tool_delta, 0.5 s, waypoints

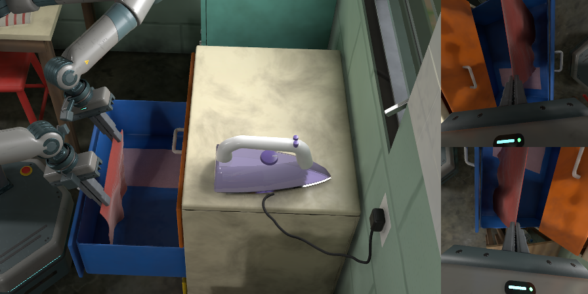R -282 1293 873, 39 92 -1, 92 -39 -3, 2. L -274 1293 1083, 40 92 -2, -92 40 3, 2. Camera 2200, 1 78 63, 100 -1 0

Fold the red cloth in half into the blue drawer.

R497571568474499500498 L498431568526500500499
